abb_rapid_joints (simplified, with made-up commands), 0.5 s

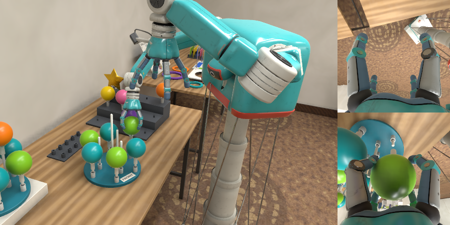R joints 49 49 -73 95 -105 52 109, 436 -170 928, 7 37 -92, -57 78 27, 81, tips 0 -49 123, 48 0 123, 0 45 123, -46 0 123. L joints 78 69 -43 98 -79 116 -41, 440 332 1323, 0 0 -100, 0 -100 0, 126, tips 0 73 123, 73 0 123, 0 -73 123, -73 0 123. Torso joints 628. Base. Camera 622 1058 1602, -25 -87 -43, -97 25 7
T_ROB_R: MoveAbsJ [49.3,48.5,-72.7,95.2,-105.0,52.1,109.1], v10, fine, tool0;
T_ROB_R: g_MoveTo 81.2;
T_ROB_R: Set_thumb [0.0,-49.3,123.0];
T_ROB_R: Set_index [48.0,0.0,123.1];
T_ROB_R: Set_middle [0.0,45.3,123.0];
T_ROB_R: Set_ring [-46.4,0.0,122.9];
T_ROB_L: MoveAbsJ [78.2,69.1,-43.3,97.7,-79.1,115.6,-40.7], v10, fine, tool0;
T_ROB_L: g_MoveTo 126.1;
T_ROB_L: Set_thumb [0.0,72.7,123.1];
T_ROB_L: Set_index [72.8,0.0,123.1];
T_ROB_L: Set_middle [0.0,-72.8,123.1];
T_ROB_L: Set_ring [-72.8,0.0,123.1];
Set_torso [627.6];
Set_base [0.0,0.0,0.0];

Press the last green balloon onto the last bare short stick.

T_ROB_R: MoveAbsJ [48.3,46.7,-73.2,92.4,-105.6,50.7,107.7], v30, fine, tool0;
T_ROB_R: g_MoveTo 66.3;
T_ROB_R: Set_thumb [0.0,-35.3,122.0];
T_ROB_R: Set_index [26.0,0.0,120.2];
T_ROB_R: Set_middle [0.0,24.5,119.2];
T_ROB_R: Set_ring [-24.5,0.0,119.1];
Set_base [0.2,0.0,0.0];
